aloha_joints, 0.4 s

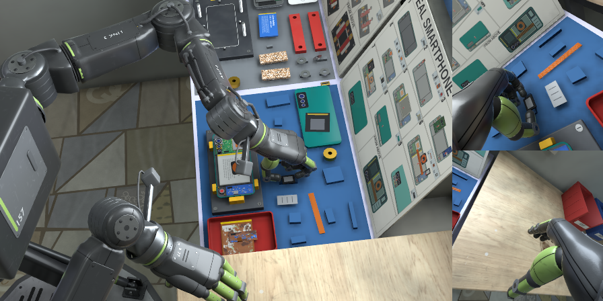R joints 100 43 -68 109 -108 98 -119, 491 -155 175, 0 0 -100, 100 0 0, 96, tips 15 -12 123, 21 106 124, 4 106 125, -13 107 122, -28 104 102. L joints 89 41 -88 101 53 -83 77, 566 194 3, 0 -1 -100, -96 -28 0, 14, tips 17 -26 107, 17 -68 107, 6 -43 74, -10 -40 66, -21 -39 60. Torso joints 258. Base. Camera 740 -680 1264, -20 58 -79, 97 20 -9
[1.554, 0.724, -1.532, 1.759, 0.933, -1.442, 1.347, 0.15, 0.017, -0.026, 0.107, 0.017, -0.068, 0.107, 0.006, -0.043, 0.074, -0.010, -0.040, 0.066, -0.021, -0.039, 0.060, 1.741, 0.754, -1.188, 1.909, -1.882, 1.717, -2.074, 1.00, 0.015, -0.012, 0.123, 0.021, 0.106, 0.124, 0.004, 0.106, 0.125, -0.013, 0.107, 0.122, -0.028, 0.104, 0.102, 0.258, 0.000, 0.000, 0.000]

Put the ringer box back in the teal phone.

[1.553, 0.725, -1.532, 1.759, 0.933, -1.441, 1.347, 0.10, 0.017, -0.028, 0.106, 0.017, -0.061, 0.108, 0.006, -0.043, 0.074, -0.010, -0.040, 0.066, -0.021, -0.039, 0.060, 1.740, 0.754, -1.188, 1.909, -1.882, 1.717, -2.073, 1.00, 0.015, -0.012, 0.123, 0.021, 0.106, 0.124, 0.004, 0.106, 0.125, -0.013, 0.107, 0.122, -0.028, 0.104, 0.102, 0.258, 0.000, 0.000, 0.000]
